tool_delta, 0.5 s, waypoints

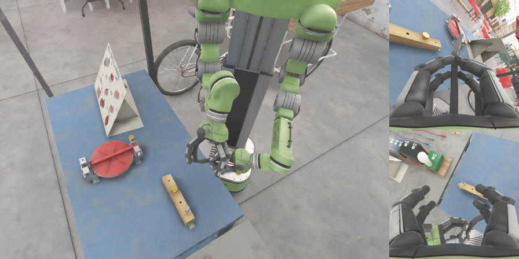R 61 648 363, -17 81 -56, -83 19 52, 87, tips 18 -54 147, 18 49 147, -18 49 147, -18 -49 147. L 108 793 461, -89 39 21, -13 -68 72, 0, tips 18 5 144, 18 -6 143, -18 -12 147, -18 14 146. Base. Camera 1768, 3 79 61, 100 -4 0

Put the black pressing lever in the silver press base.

R426518511503478555464t500517500i500478500m500478500r500522500 L540462442494519452500t500494497i500508496m500517492r500484493 B500500500
